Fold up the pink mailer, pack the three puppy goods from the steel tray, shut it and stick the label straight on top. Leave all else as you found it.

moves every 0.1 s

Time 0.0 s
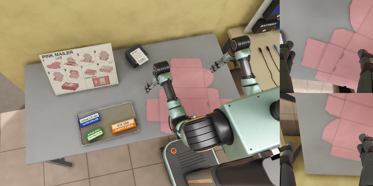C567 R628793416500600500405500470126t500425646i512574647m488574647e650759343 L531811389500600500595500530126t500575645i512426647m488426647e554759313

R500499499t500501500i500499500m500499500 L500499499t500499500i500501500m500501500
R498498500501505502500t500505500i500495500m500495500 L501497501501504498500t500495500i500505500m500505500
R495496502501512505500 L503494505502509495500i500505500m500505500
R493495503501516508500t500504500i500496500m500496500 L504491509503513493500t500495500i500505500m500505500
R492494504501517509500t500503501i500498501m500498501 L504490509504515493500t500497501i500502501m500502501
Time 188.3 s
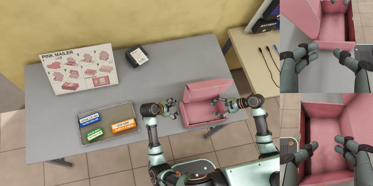C567 R613812356432573506487480597034t500474646i512525647m488525646e669790277 L555804351568569526523513404031t500524644i512476646m488475646e529784262

R508491500t500496500i500504500m500504500 L506508475503498506500t500499501i500501501m500501501
R509492500t500496500i500504500m500504500 L506508475504499506500t500498500i500503500m500503500
R508493500t500497500m500503500 L505508476503499505500t500495499i500504499m500505499
R507494500t500496500i500504500m500504500 L503505485502499503500t500487496i500511497m500511497
R506494500m500504500 Lt500498500i500502500m500502500
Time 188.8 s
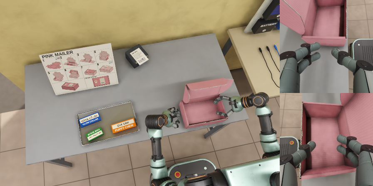C567 R617809356432573506487480597044t500469646i512530647m488530647e674790279 L557808341561572531525520405017t500516643i512482645m488482645e530787247

R506495501t500495500i500505500m500505500 Lt500494499i500505499m500505499
R505496501 Lt500507503i500496502m500496502
L501499499
Lm500496501
hold
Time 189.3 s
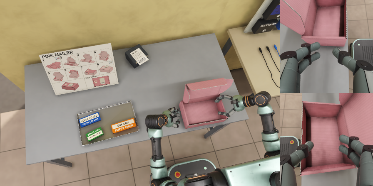C567 R618808357432573506487480597052t500465646i512534647m488534646e677790280 L557808341562572531524520405025t500522646i512480647m488479647e530787247

Lt500501500i500499500
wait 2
R501499499 L500499498
hold
L500500498
hold
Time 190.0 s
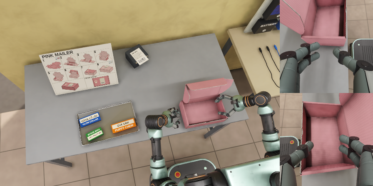C567 R619807357432573506487480597052t500465646i512534647m488534646e677790280 L556808341562572531524520405026t500522646i512479647m488479647e530786246

hold
hold
B500495500
B500483500
B500468500
B500459500
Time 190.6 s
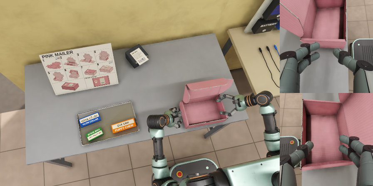C567 R623807358432573506487480597052t500465646i512534647m488534646e683790281 L561808342562572531525520405026t500522646i512479647m488479647e536787248

B500463500
B500475500
L495500498
hold
hold
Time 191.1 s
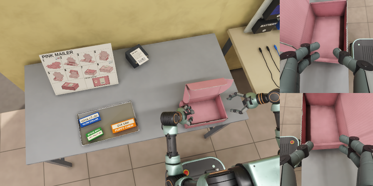C567 R636808360431573506487480597052t500465646i512534647m488534646e693790283 L574808344561573531524520405026t500522646i512479647m488479647e546786250

hold
hold
hold
hold
hold
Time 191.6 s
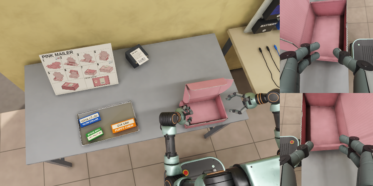C567 R636808360431573506487480597052t500465646i512534647m488534646e694790283 L574808344561573531524520405026t500522646i512479647m488479647e546786250

hold
hold
R516494516501498503500t500499500i500501500m500501500 L523505499
R532489533502497506500t500498500i500502500m500502500 L545511499
R540488542502497507500 L553515501500499501500
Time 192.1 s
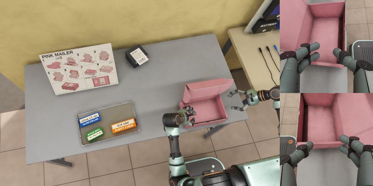C567 R640805367429570505486478597054t500464646i512534647m488534646e703788291 L581810344562572531525520405026t500522646i512479647m488479647e558790250

R535490541502497508500i500502500m500502500 L545518504
R528490540503497508500 L530525512
R522490539503497507500t500499500i500502500m500502500 L515532521
R516492538503497507500 L507535524
R512494538503497507500t500498500 L506536522
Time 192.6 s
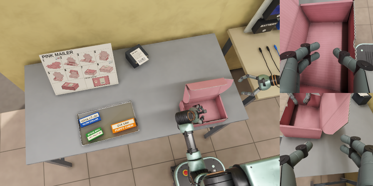C567 R655801388420559503483472595057t500463646i512537647m488537646e714778308 L596825352561573531525520405026t500522646i512479647m488479647e578790257

R505497538502498505500 L506535514
R496499538502499503500 L506532506
R482503537 L503527501
R473507534501500500500 L501520500
R468509525 L499511499
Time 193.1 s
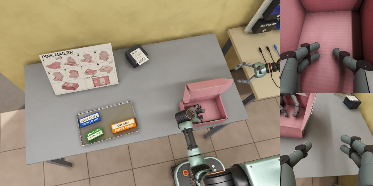C567 R651802408416554502482469593059t500461646i512537647m488537646e702769327 L599839356561572531525520405025t500521645i512479647m488479647e578790260

R468512514
R468517504 L498508499
R467518499 Lt500503502
R469517496
R475513495
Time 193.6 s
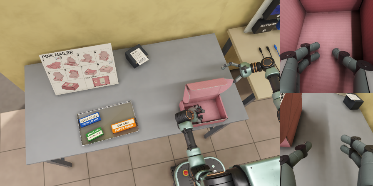C567 R634809411416554502482469593059t500461646i512537647m488537646e690767331 L599839356562572531525520405025t500521645i512479647m488479647e578790261

R489505490 Lt500504502
R502497483
R511491477 L499508499t500504502
R513489473 Lt500504502
R511490472
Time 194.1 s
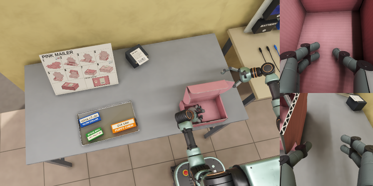C567 R635808401417555503483468593059t500461646i512537647m488537646e693775321 L599839356562572531525519405025t500521645i512479647m488479647e578790261

R508492473 Lt500505502
R501493472
R495495472 Lt500505503
R487496475496500500500
R481496480492500499500t500501500i500499500m500499500 Lt500505503
